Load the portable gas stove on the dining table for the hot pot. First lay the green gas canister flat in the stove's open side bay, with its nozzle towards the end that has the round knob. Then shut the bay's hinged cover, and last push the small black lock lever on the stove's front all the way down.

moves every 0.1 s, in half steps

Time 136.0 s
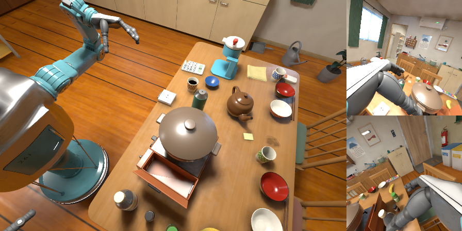C558 R430615239568547556555518418096t515488623i521606624m504606625e351632184 L456593385543548423410513458096t515512623i521394624m504394625e400641438

hold
hold
L503500503
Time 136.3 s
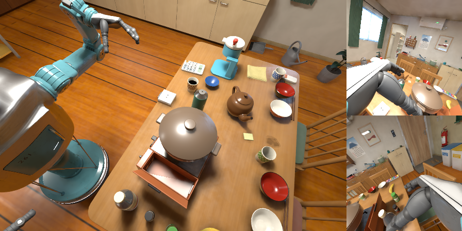C558 R430615239568547556554518418096t515488623i521606624m504606625e351632184 L456593385543548423410513458096t515512623i521394624m504394625e400641438

L509498507501502497500
L515498514501504497500e509508497
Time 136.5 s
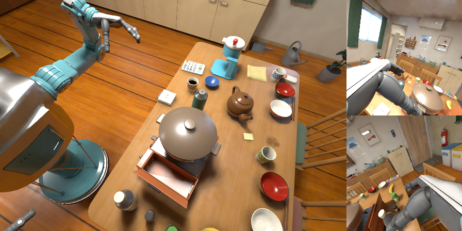C558 R430615239568547556554518418096t515488623i521606624m504606625e351632184 L457593386543548423410514459096t515512623i521394624m504394625e400641438

L521498518503504497500e517508494
L527498522503504497500e517510494
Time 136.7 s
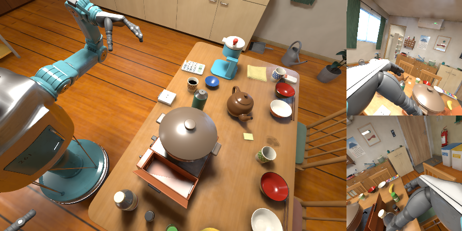C558 R430615239568547556554518418096t515488623i521606624m504606625e351632184 L460592388542548423409516461096t515512623i521394624m504394625e402642438

L533498527504506494500e518508491
L540502530506506494500e522512490
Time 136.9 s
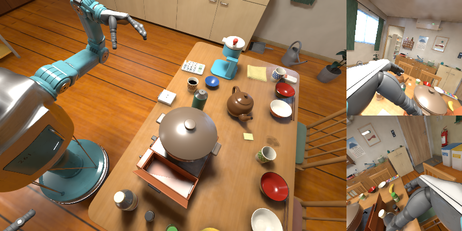C558 R430615239568547556555518418096t515488623i521606624m504606625e351632184 L464592391541549423409519464096t515512623i521394624m504394625e404643437

L547506532508506493500e526512489
L554510534510506492500e528512488
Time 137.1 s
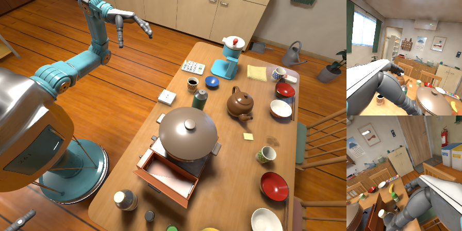C558 R430615239568547556554518418096t515488623i521606624m504606625e351632184 L467593394540550423408521466096t515512623i521394624m504394625e407644436

L561512534510508492500e533514484
L567518534514508491500e535510484
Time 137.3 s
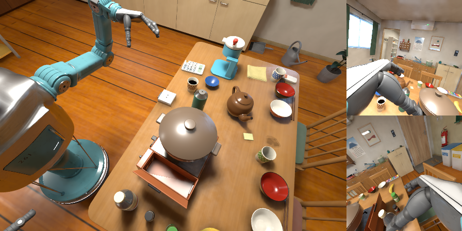C558 R430615239568547556554518418096t515488623i521606624m504606625e351632184 L476595398539552424408526471096t515512623i521394624m504394625e410645434

L573526532516508492500e535506484
L578532528519508493500e538502482
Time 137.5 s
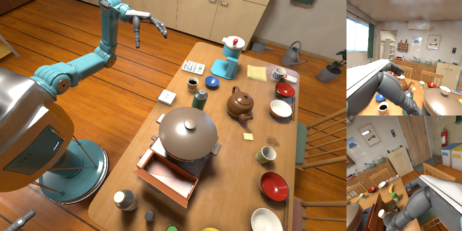C558 R430615239568547556554518418096t515488623i521606624m504606625e351632184 L484598402538556426408530476096t515512623i521394624m504394625e414646432

L581536525523510492500e541502479
L582544522529510492500e543500476
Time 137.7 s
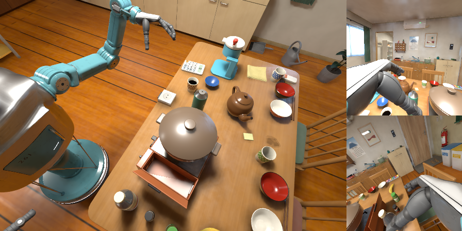C558 R430615239568547556554518418096t515488623i521606624m504606625e351632184 L493602404536562430408535483096t515512623i521394624m504394625e418646430

L582554516533512492500e544500474
L579560508538516493500e543500472
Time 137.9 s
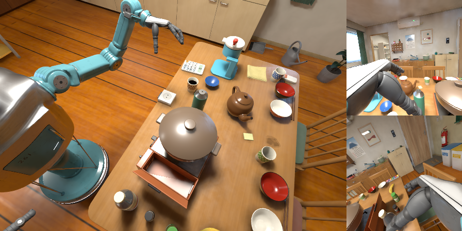C558 R430615239568547556554518418096t515488623i521606624m504606625e351632184 L501609406534569437408539492096t515512623i521394624m504394625e423646428

L575568497543522491500e544500470
L567574485549528489500e545502465
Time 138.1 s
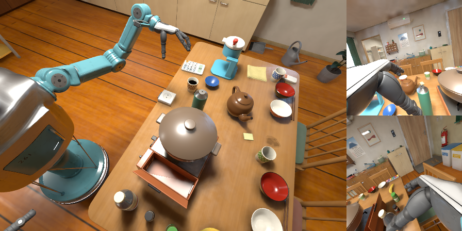C558 R430615239568547556554518418096t515488623i521606624m504606625e351632184 L509617406531578446409542508096t515512623i521394624m504394625e428645424

L558574473551534488500e545504461
L551566463552540486500e545498461
